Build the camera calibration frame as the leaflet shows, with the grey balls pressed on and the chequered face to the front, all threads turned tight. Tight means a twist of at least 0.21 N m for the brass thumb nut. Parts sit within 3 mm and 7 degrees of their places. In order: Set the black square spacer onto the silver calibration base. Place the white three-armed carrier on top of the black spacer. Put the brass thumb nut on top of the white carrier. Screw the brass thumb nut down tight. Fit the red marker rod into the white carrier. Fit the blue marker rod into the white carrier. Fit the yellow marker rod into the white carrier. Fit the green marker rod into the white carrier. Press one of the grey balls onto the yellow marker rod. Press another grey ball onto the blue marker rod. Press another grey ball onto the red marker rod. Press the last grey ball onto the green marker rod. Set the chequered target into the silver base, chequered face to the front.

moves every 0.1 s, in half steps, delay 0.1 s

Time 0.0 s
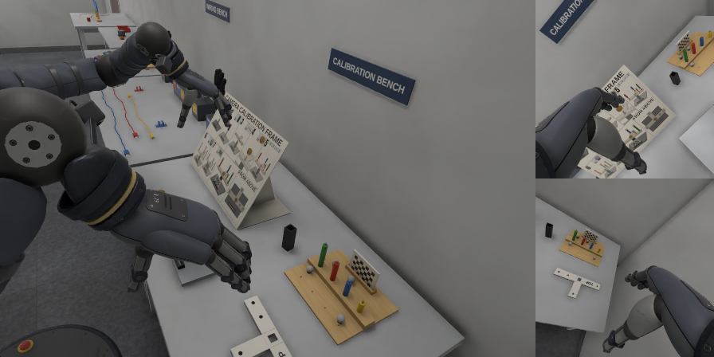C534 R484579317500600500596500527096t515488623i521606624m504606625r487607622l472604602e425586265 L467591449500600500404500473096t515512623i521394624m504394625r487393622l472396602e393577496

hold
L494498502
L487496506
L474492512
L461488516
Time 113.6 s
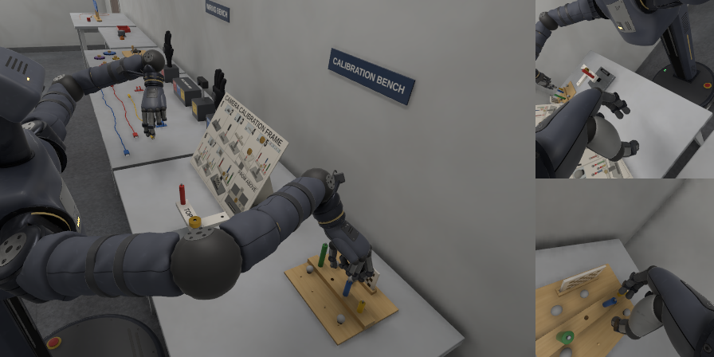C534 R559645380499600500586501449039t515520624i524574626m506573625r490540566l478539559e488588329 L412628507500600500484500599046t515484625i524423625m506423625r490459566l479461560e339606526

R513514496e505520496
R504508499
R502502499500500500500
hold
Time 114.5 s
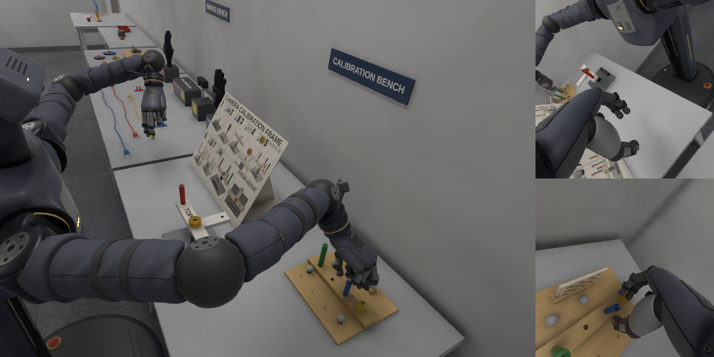C534 R561651380500600500586500449031t515524624i524569626m506570625r490540566l478539559e489592329 L412628507500600500484500599046t515484625i524423625m506423625r490459566l479461560e339606526

R500526500t500504500i500494500m500496500
R500516500t500504500i500494500m500495500
R500506500t500504500i500494499m500495500
R500502500t500504500i500494499m500495500
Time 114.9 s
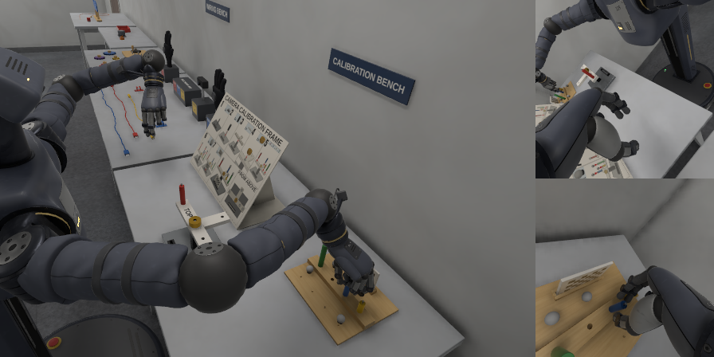C534 R561655379500600500586500449020t515528624i524562626m506564625r490540566l478539559e490594329 L412628507500600500484500599046t515484625i524423625m506423625r490459566l479461560e339606526

Rt500504500i500494500m500495500
Rt500504500m500495500
Rt500505500i500495500m500495500
Rt500500499i500499500m500495500
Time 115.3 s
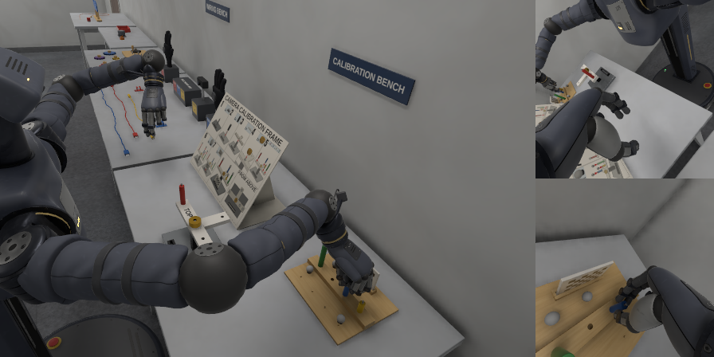C534 R561656379500600500586500449010t515532625i524556626m506557625r490540566l478539559e490594329 L412628507500600500484500599046t515484625i524423625m506423625r490459566l479461560e339606526

Rt500499500m500495500
Rt500503499i499497499m500500499
Rt501510498i499495499m500499499r500500499l501500499
Rt501514497i499494498m500498498r500500497l501500497
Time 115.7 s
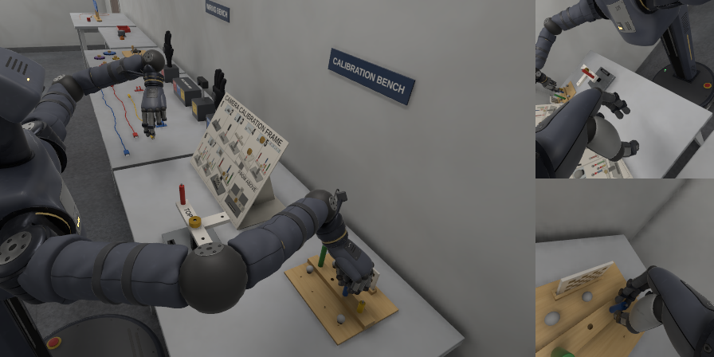C534 R561656379500600500586500449008t515532624i524555626m506555625r490540566l478539559e490594329 L412628507500600500484500599046t515484625i524423625m506423625r490459566l479461560e339606526

Rt501512497m500496498
Ri498493497r500500497l501500497
Rt502510497m499495498r500500497
R500494500l500500498
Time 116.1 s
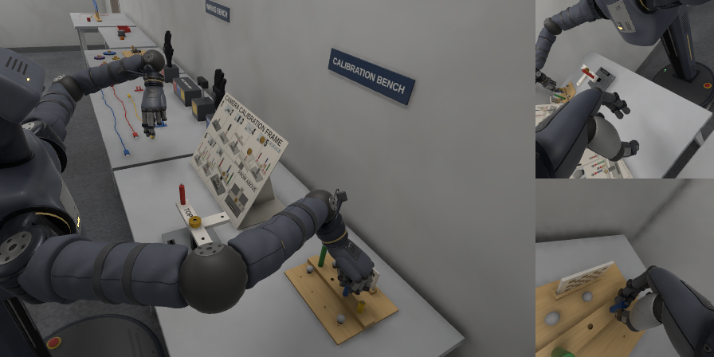C534 R561656380500600500586500449006t514534624i524555626m507555625r490540563l479539556e490594329 L412628507500600500484500599046t515484625i524423625m506423625r490459566l479461560e339606526

R500488500r500500497l500500498
R498474501t502511497l500500498
R492462502i498492497r500501497l500501498
R476454511l500501498
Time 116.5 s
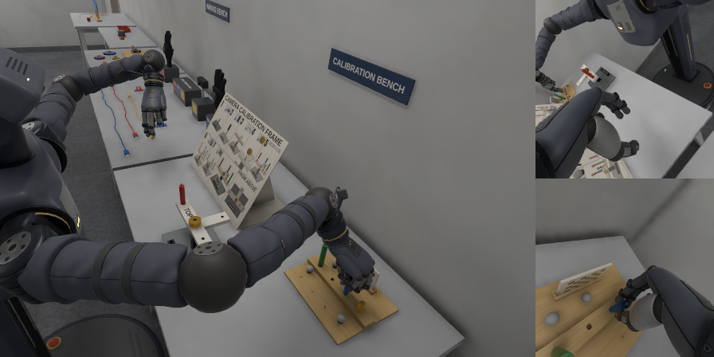C534 R561652380500600500586500449006t514534624i524555626m506554625r490540559l479540553e489592329 L412628507500600500484500599046t515484625i524423625m506423625r490459566l479461560e339606526

R456452521t502512496r500501498e489468497
R433452534r500501498l500501499
R417456543l500501499
R409464546t503513496i498491497m500495498r500501499
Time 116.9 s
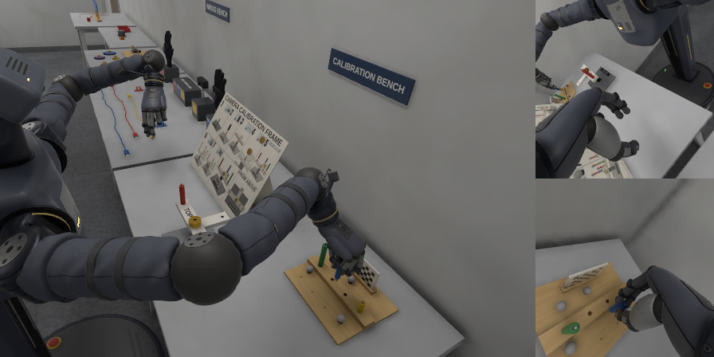C534 R550642385500600500586500449005t514534624i524555626m506554625r490541557l478541552e487586328 L412628507500600500484500599046t515484625i524423625m506423625r490459566l479461560e339606526

R407468546t503514496r500502499
R407474546e491470519
R406474549m500495497e491468526
R404478549e493470531
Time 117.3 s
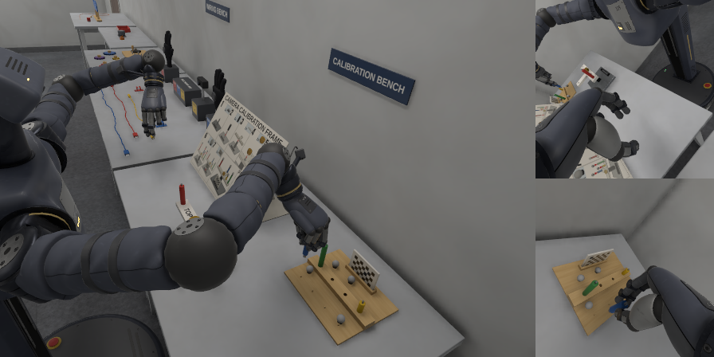C534 R531635395501600500586499449005t515535624i524555626m506554625r490543556l478542551e485580331 L412628507500600500484500599046t515484625i524423625m506423625r490459566l479461560e339606526

R404480549e494474537
R406482549e494474542
R406484549e483460549
R404486549e475452555
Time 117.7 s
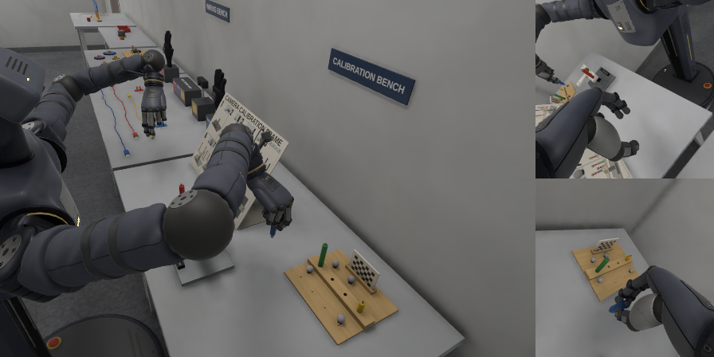C534 R510631406501600500586499449005t515535624i524555626m507555625r490543556l478542551e483573340 L412628507500600500484500599046t515484625i524423625m506423625r490459566l479461560e339606526

R404488549e470448559
R413494545e467450556
R427498536e471464550
R442502530
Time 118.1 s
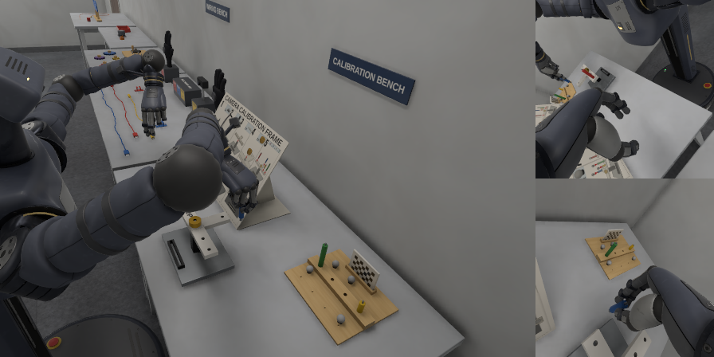C534 R491629416501600500586499449005t515535624i524555626m507555625r490543556l478542551e476563352 L412628507500600500484500599046t515484625i524423625m506423625r490459566l479461560e339606526

R455506524
R471510515
R483510507
R492506502
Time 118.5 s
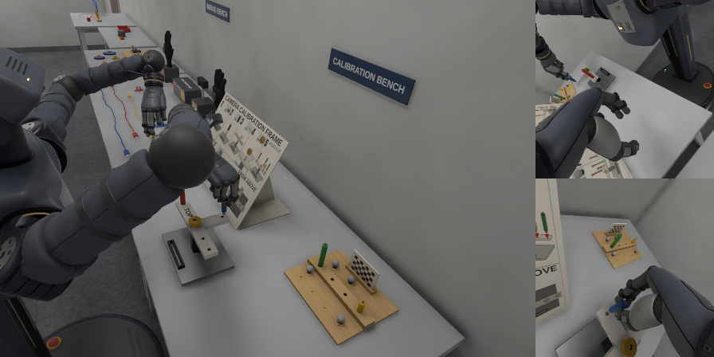C534 R483631420500600500586500449005t515535624i524555626m507555625r490543556l478542551e475563358 L412628507500600500484500599046t515484625i524423625m506423625r490459566l479461560e339606526

hold
hold
R499502498501500498500
R499506498503500495500t502513496i498490496m499495498
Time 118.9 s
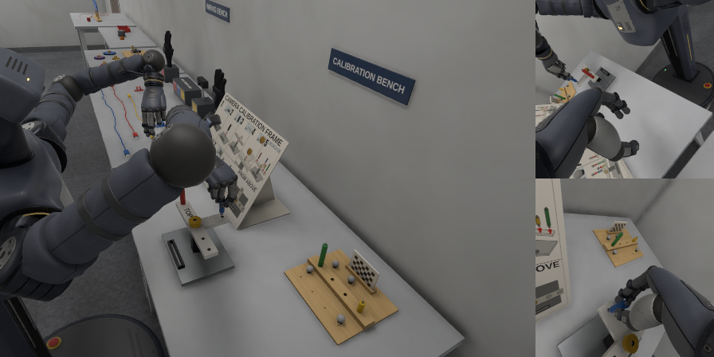C534 R482631421501600500586499449005t515535624i524555626m507555625r490543556l478542551e475563358 L412628507500600500484500599046t515484625i524423625m506423625r490459566l479461560e339606526

R499508498503500495500
R499508498
R500512500
R500514500
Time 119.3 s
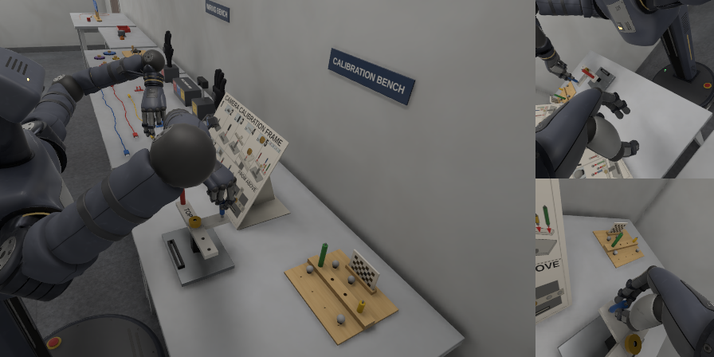C534 R482633420503600501586498449005t514535624i525554626m506554625r490543556l478542551e476563358 L412628507500600500484500599046t515484625i524423625m506423625r490459566l479461560e339606526

R500512500
R502510499
hold
R500502500
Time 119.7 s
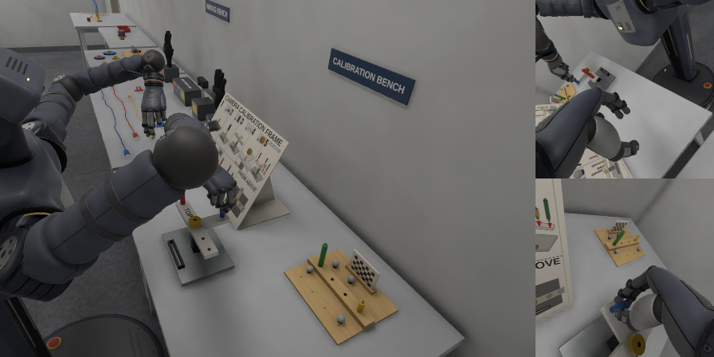C534 R482636420503600501586498449004t514535624i525554626m506554625r490543556l478542551e476564358 L412628507500600500484500599046t515484625i524423625m506423625r490459566l479461560e339606526

hold
hold
R499502498t502507498i498495498m500498499
Rt500499500i500499500m500499500
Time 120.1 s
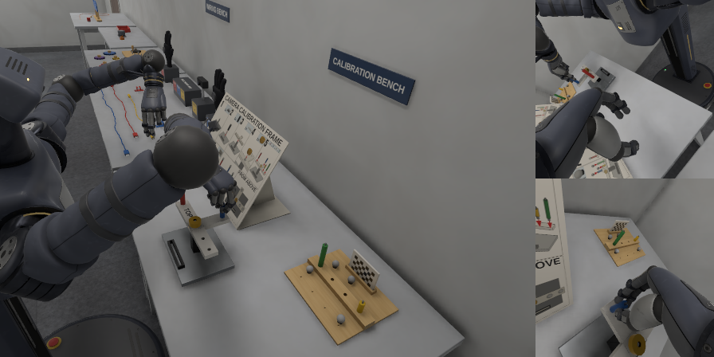C534 R482636420503600501586498449005t514535624i525554626m506554625r490543556l478542551e476564359 L412628507500600500484500599046t515484625i524423625m506423625r490459566l479461560e339606526

R500502500t500498500i500501500m500502500
Rt500498500i500503500m500503500
Rt500497500i500504500m500504500
R500498500t500493500i501511499m500510500r500499502l500499501
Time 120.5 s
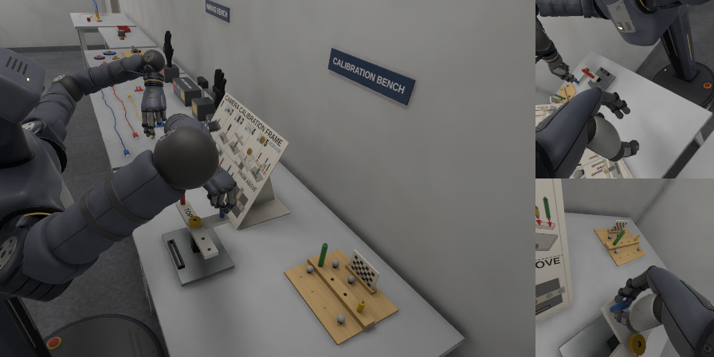C534 R482636421503600501586498449011t514531624i525557626m506557625r490543556l478542551e476564359 L412628507500600500484500599046t515484625i524423625m506423625r490459566l479461560e339606526

R499496498t501486500i499517499m500516500r500497503l501497503
R500490500t501490500i499514500r500498506l501498505
R500478500r500499504l500499503
R504464499t500499500l500500502
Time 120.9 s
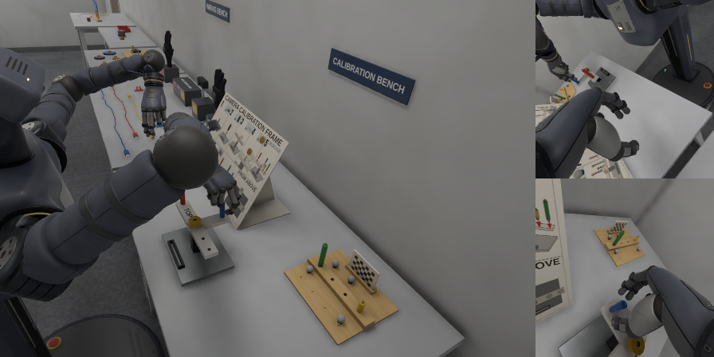C534 R482634421503600501586498449038t515520624i524573625m506573625r490541561l478539555e476563358 L412628507500600500484500599046t515484625i524423625m506423625r490459566l479461560e339606526

R514454490m501501500r500500502l500500502
R532454480
R560470463r500500502l501500502e506500448
R583490450r500500502e512512436
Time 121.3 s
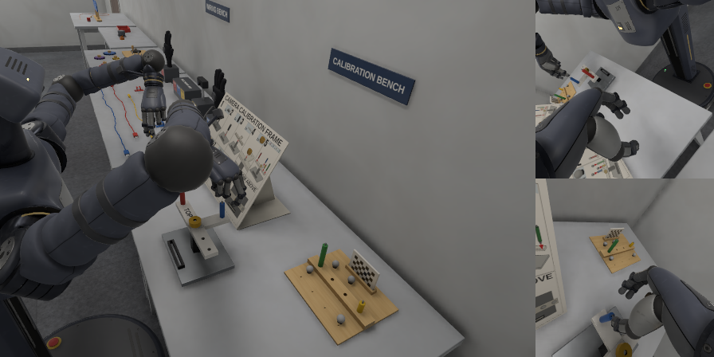C534 R489625416503600501586498449039t515519625i524573626m507573625r490540563l478539557e475562350 L412628507500600500484500599046t515484625i524423625m506423625r490459566l479461560e339606526

R594506443501500502500l500500502e518526434
R597516442r500500502e519532438
R596520442l500500501
R594522443
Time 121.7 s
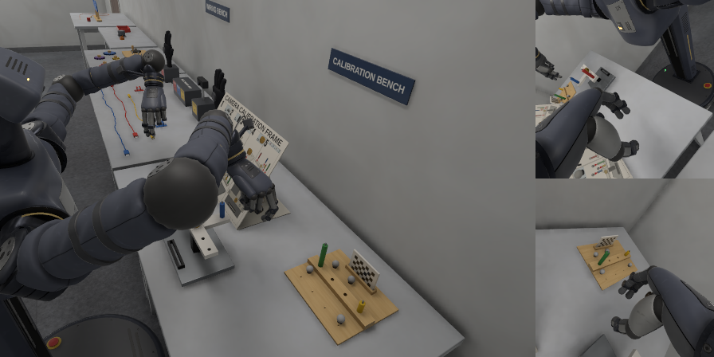C534 R509628404501600502586500449039t515519625i524573626m507574625r490540565l478539559e479568336 L412628507500600500484500599046t515484625i524423625m506423625r490459566l479461560e339606526

R594524443498500501500
R594526445e509530462
R592528445e507528467
R592530445e510534470
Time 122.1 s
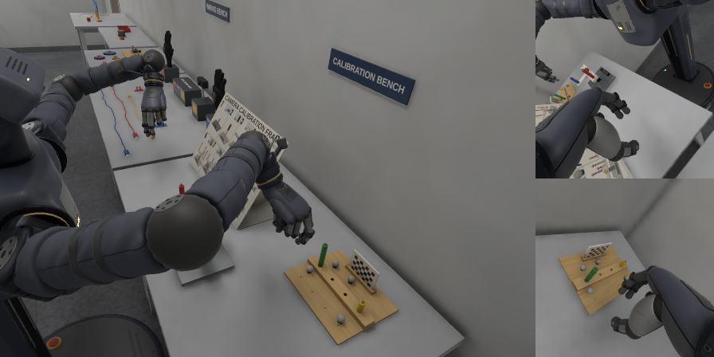C534 R529633392500600501586500449039t515519625i524573626m507574625r490540566l479539559e482575328 L412628507500600500484500599046t515484625i524423625m506423625r490459566l479461560e339606526

R592532445e517548472
R592532445e517546478
R590536446500500500500
R589536449
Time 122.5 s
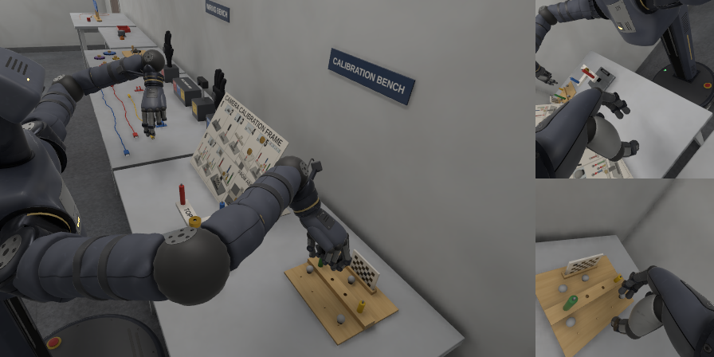C534 R549640380500600501586500449039t515519625i524573626m507574625r490540566l479539559e485584323 L412628507500600500484500599046t515484625i524423625m506423625r490459566l479461560e339606526

R580534453e515542495
R567532459499500498500e515540500
R554530469
R539526478
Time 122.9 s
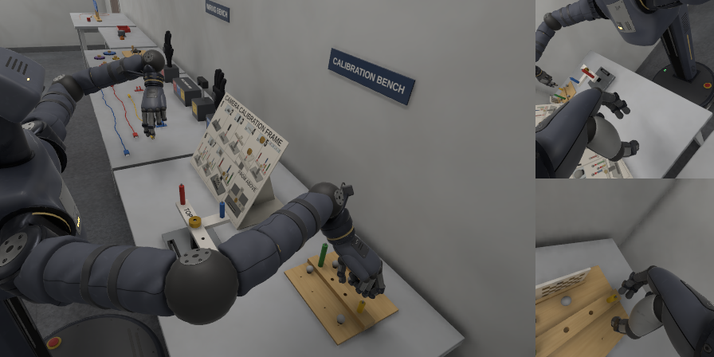C534 R564648370500600500586500449039t515519625i524573626m507574625r490540566l479539559e488592323 L412628507500600500484500599046t515484625i524423625m506423625r490459566l479461560e339606526

R525520486
R513516494500500500500
R506508498
hold
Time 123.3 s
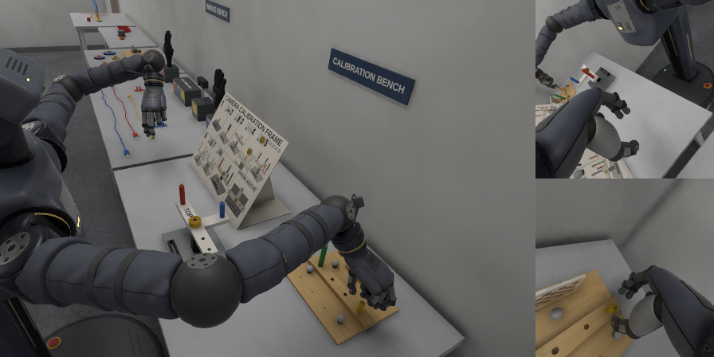C534 R568651368500600500586500450039t515519625i524573626m507574625r490540566l479539559e488594324 L412628507500600500484500599046t515484625i524423625m506423625r490459566l479461560e339606526

hold
hold
R498512501t500506500i499494500m500496500
R498524501
R500534500t500505500i500494500m500496501
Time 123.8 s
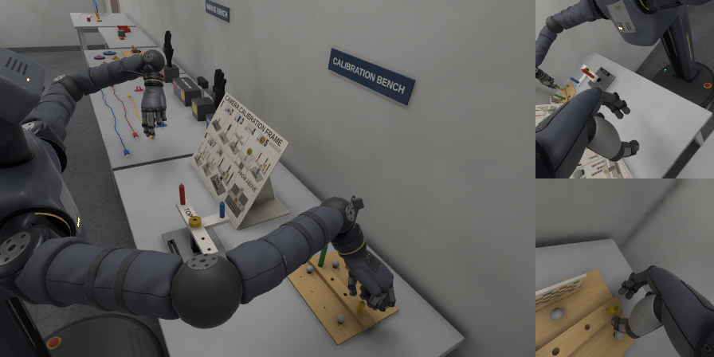C534 R567654369500600500586500450031t515524625i523569626m507571625r490540566l479539559e489595324 L412628507500600500484500599046t515484625i524423625m506423625r490459566l479461560e339606526

R500532500t500505500i500494500m500496501
R500526500t500505500i500494500m500495500
R500516500t500505500i500494500m500494500
R500508500t500505500i500494500m500494500
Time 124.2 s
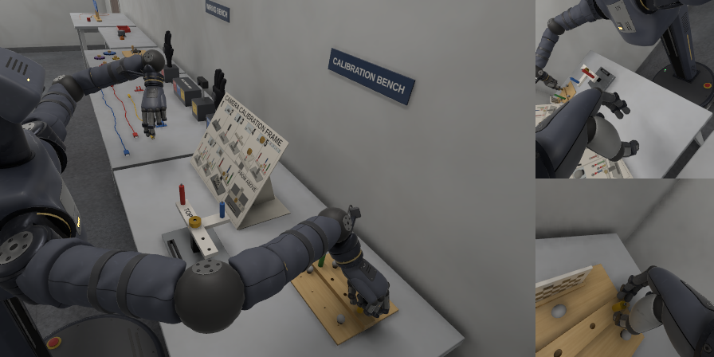C534 R567659369500600500586500450019t515529625i524562626m507565626r490540566l479539559e489598324 L412628507500600500484500599046t515484625i524423625m506423625r490459566l479461560e339606526

Rt500504500i500494500m500494500
Rt500505500i500494500m500494500
Rt500505500i500493500m500494500
Rt500500499i500498499m500494499
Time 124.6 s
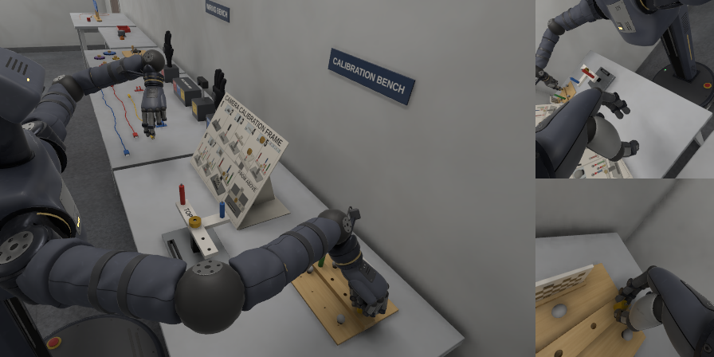C534 R567659369500600500586500450008t515534625i524556627m507557626r490540566l479539559e489598324 L412628507500600500484500599046t515484625i524423625m506423625r490459566l479461560e339606526

Rt500500499m500493499
Rt501508498i499495498m499498499
Rt501515496i499493498m499498498r500500497l500501498
Rl501500497
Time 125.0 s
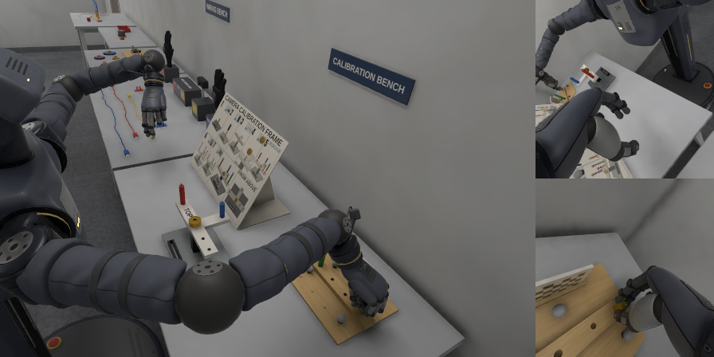C534 R568660369500600500586500450006t515534624i524554626m506556626r490540565l479539559e489598324 L412628507500600500484500599046t515484625i524423625m506423625r490459566l479461560e339606526

Rt501512497i498493498m500496498r500500497l501501497
Rm500494497r499500497l501501498
Rt502510497l500500498
R499498498r500500497l500500498
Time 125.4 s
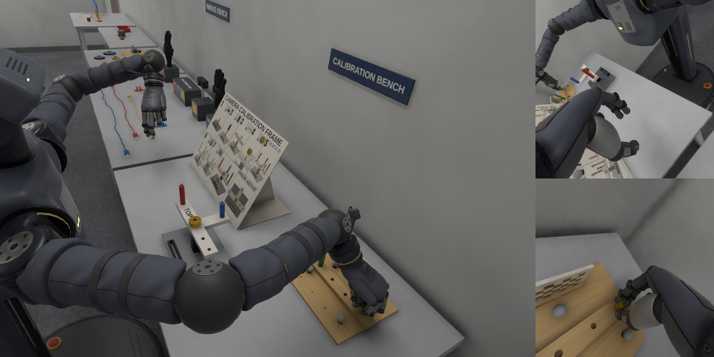C534 R567659369500600500586500450005t514535624i524554626m506556625r490541561l479540555e489598324 L412628507500600500484500599046t515484625i524423625m506423625r490459566l479461560e339606526

R499494498
R500488500t502511497r500501497l500501498
R496476501
R490464503r500501498l500501498e492480494
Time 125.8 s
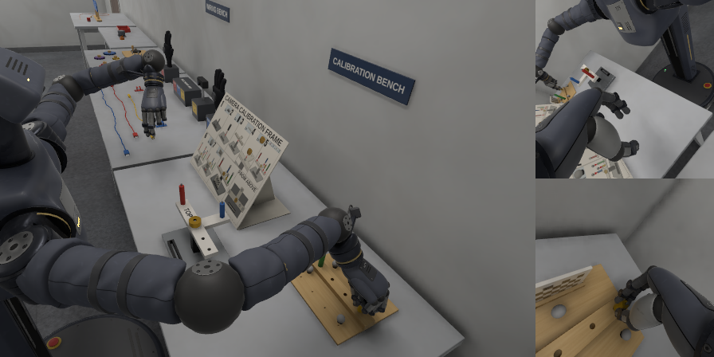C534 R567657369500600500586500450005t515535625i524554626m506556625r490541558l478541553e489597324 L412628507500600500484500599046t515484625i524423625m506423625r490459566l479461560e339606526

R467460510e490474488
R444462517
R424462525r499501499l500501499
R410462529t502512496i498492497
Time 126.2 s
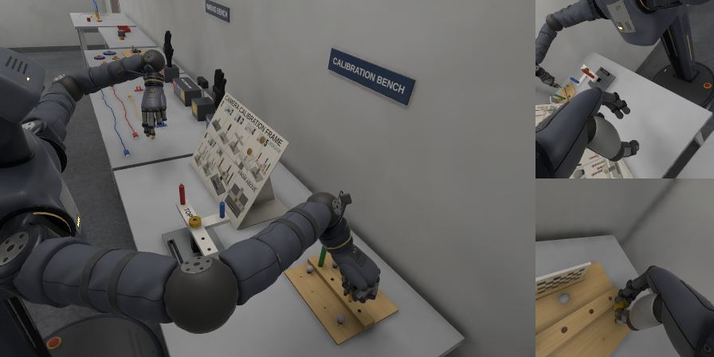C534 R557649372500600500586500450005t515535625i524554626m506556625r490542557l478542552e486592320 L412628507500600500484500599046t515484625i524423625m506423625r490459566l479461560e339606526

R403464531t502514496m500494497r500501499
R402468529t502515495i498491497m499493497e486476488
R403468531e486470496
R401470532
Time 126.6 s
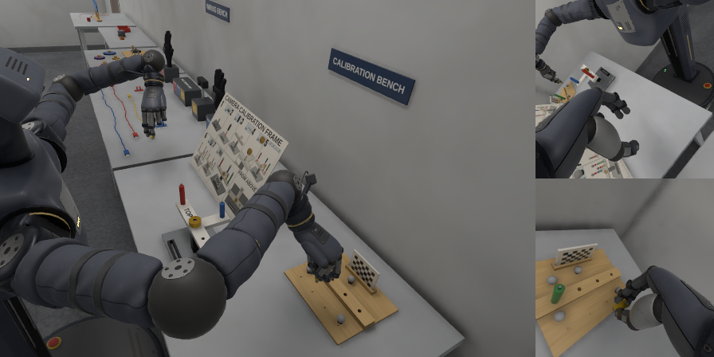C534 R536641379501600500586499449004t514536624i525554626m506555625r490543556l478542551e483587316 L412628507500600500484500599046t515484625i524423625m506423625r490459566l479461560e339606526

R401472532
R401474532
R400476534
R400476534
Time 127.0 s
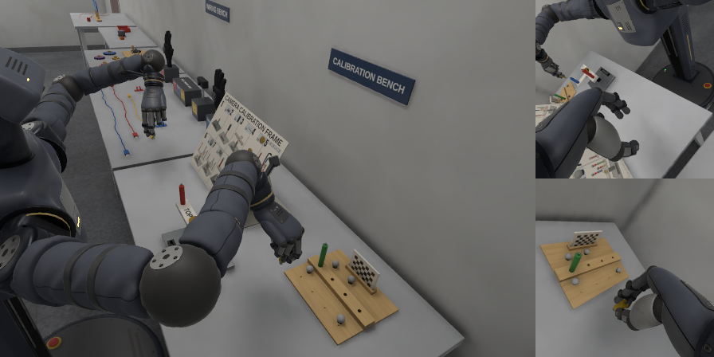C534 R515636385501600500586499450004t514536624i525554626m505555625r490543556l478542551e482582318 L412628507500600500484500599046t515484625i524423625m506423625r490459566l479461560e339606526

R400478534e489452534
R399480532t503514495i497491496e481438541
R397484533e474432547
R399488532499502502500e472436552
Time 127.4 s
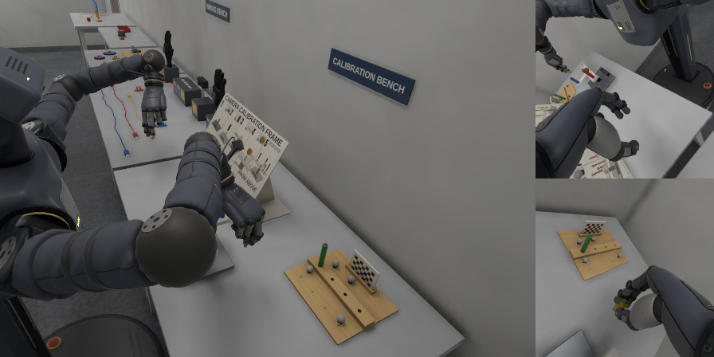C534 R494632392501600500586499450004t514536624i525553626m505555625r490543556l478542551e479571326 L412628507500600500484500599046t515484625i524423625m506423625r490459566l479461560e339606526

R409494529e476450553
R419502528e476454551
R435510521e474458545
R454516514e482472537
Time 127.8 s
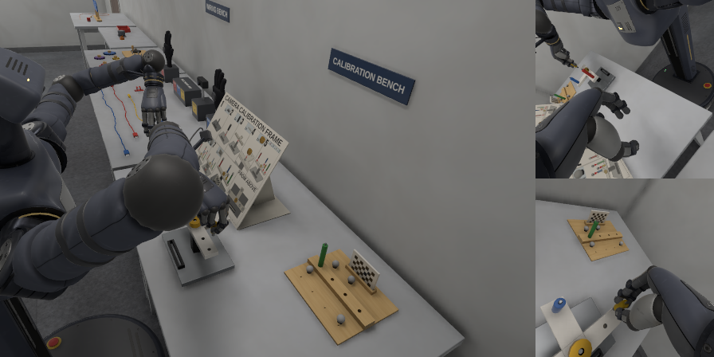C534 R477632398501600500586499449004t514536624i525553626m505555625r490543556l478542551e473560337 L412628507500600500484500599046t515484625i524423625m506423625r490459566l479461560e339606526

R473518508t503512496m501495497e495490525
R489516505t503510497i497492497m501496498
R496510501
hold
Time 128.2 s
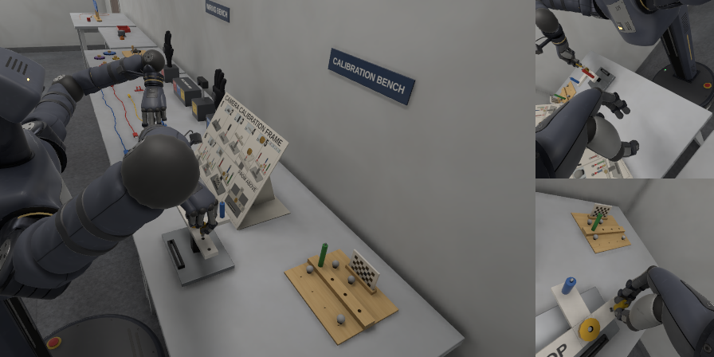C534 R473635399500600500586500449005t515535624i525554626m507556625r490543556l478542551e472559341 L412628507500600500484500599046t515484625i524423625m506423625r490459566l479461560e339606526

hold
R500500500
hold
R500502500503500495500
R498506501503500491500
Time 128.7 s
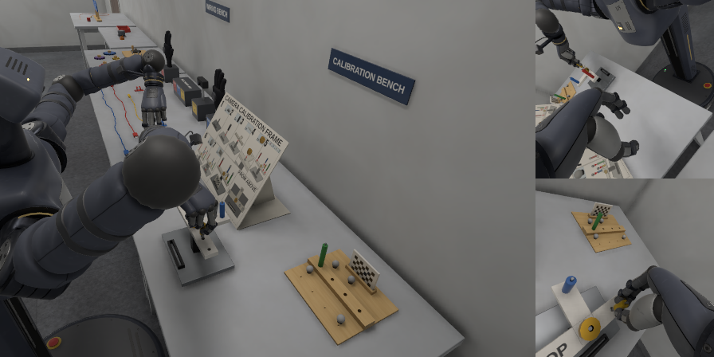C534 R473635399501600500586499449005t515535624i525554626m507556625r490543556l478542551e472559341 L412628507500600500484500599046t515484625i524423625m506423625r490459566l479461560e339606526

R498508501504500493500
R498510501
R499512498
R499514498
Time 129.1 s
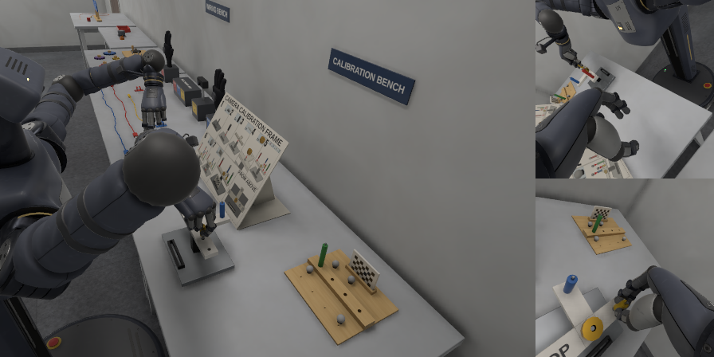C534 R473637399504600502586497449005t515535624i525554626m507556625r490543556l478542551e473559342 L412628507500600500484500599046t515484625i524423625m506423625r490459566l479461560e339606526

R500514500
R500510500
R500506500
R500502500
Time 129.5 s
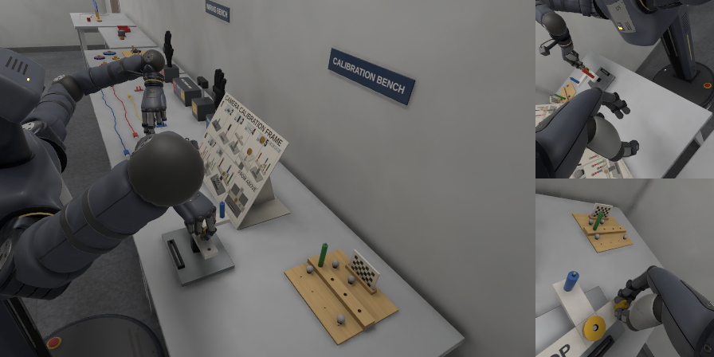C534 R473639399505600502586497449005t515535624i525554626m507556625r490543556l478542551e473560343 L412628507500600500484500599046t515484625i524423625m506423625r490459566l479461560e339606526

hold
Rt502512496i497491497
Rt502509498i498493498m500496499
R500502500t501503499i499498499m500499499
Rt500499500i500501500m500501500
Rt500498500i500502500m500502500
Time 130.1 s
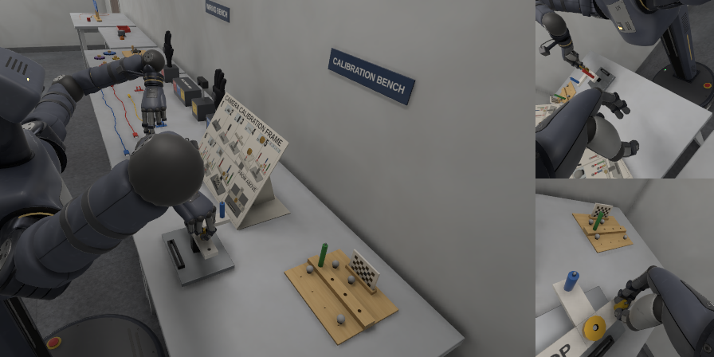C534 R473639399505600502586497449007t515534624i525555626m507556625r490543556l478542551e473560343 L412628507500600500484500599046t515484625i524423625m506423625r490459566l479461560e339606526

Rt500497500i500503500m500504500
Rt500496500i500504500m500504500
R500498500t500489500i499516499m500512500r500500503l501498502
R500496500t500488500i499517499m500514500r500499504l500499503
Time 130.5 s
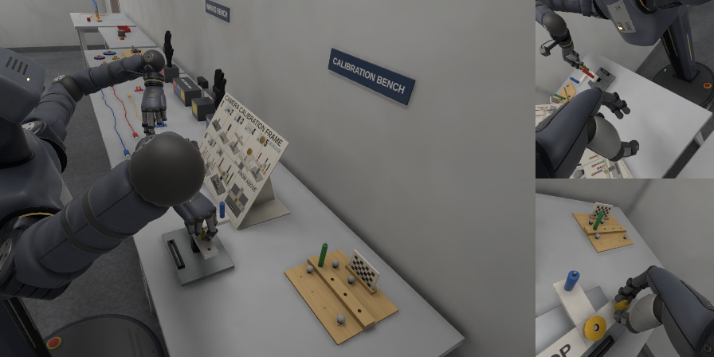C534 R473640399504600502586497449019t515528625i525562626m507563625r490542557l478542551e473560343 L412628507500600500484500599046t515484625i524423625m506423625r490459566l479461560e339606526

R500492500t500492500i499512499r500498507l500499504
R500478500r500499504l500499503
R504466499r500500503l501498504
R518458499r500500502l501499504
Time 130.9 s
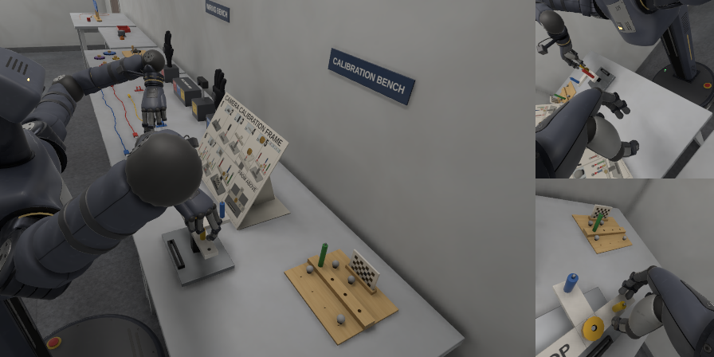C534 R473635399504600502586497449038t514520625i524574625m507574625r490541563l478540556e472559341 L412628507500600500484500599046t515484625i524423625m506423625r490459566l479461560e339606526

R538460501l501499503
R570474502498500501500r500500502l500500502
R595490503499500502500r500500502e516522476
R607500504e517524480
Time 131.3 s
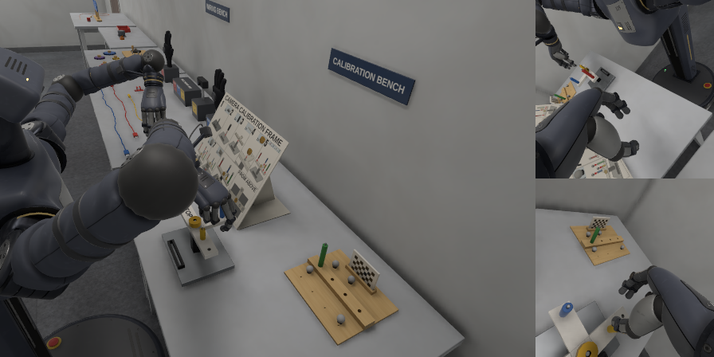C534 R486630400503600501586498449039t514520625i524574625m507574625r490541565l479539560e474561335 L412628507500600500484500599046t515484625i524423625m506423625r490459566l479461560e339606526

R609504503r500499501
R607506504500498500500
R607508504
R609510503498500501500
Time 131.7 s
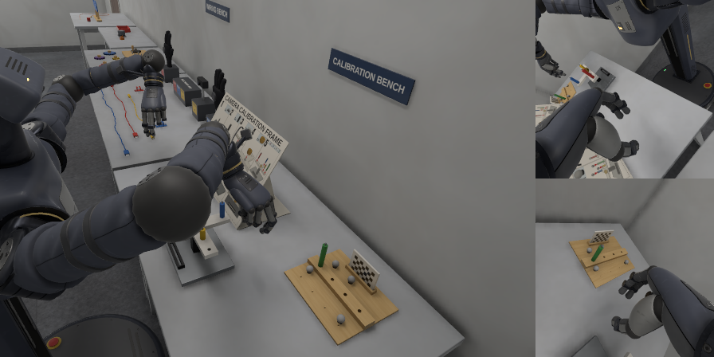C534 R509630400502600501586499449039t514520625i524574625m507574625r490540566l479539560e478568334 L412628507500600500484500599046t515484625i524423625m506423625r490459566l479461560e339606526

R607514504e518522518
R608516505e517520522
R604516507500498500500
R595518505e527540521
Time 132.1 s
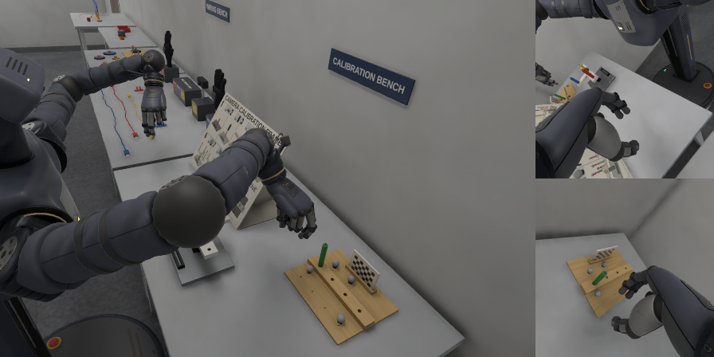C534 R532633401500600500586500449039t514520625i524574625m507574625r490540566l479539560e483573338 L412628507500600500484500599046t515484625i524423625m506423625r490459566l479461560e339606526

R582522503e527544521
R565522502
R549520502500500500500
R530516504
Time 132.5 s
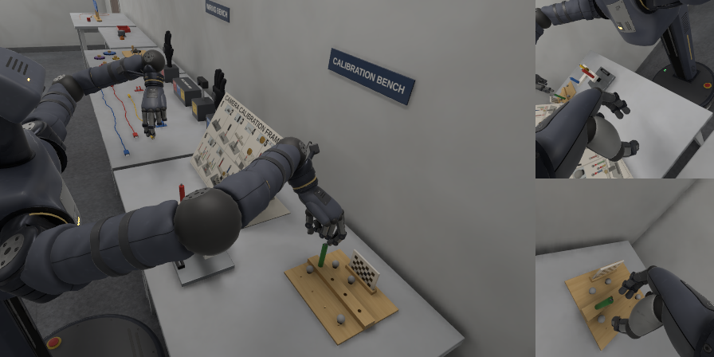C534 R547638401499600500586500450039t514520625i524574625m507574625r490540566l479539560e487580342 L412628507500600500484500599046t515484625i524423625m506423625r490459566l479461560e339606526

R515514502
R504508501
R500504500
R500500500
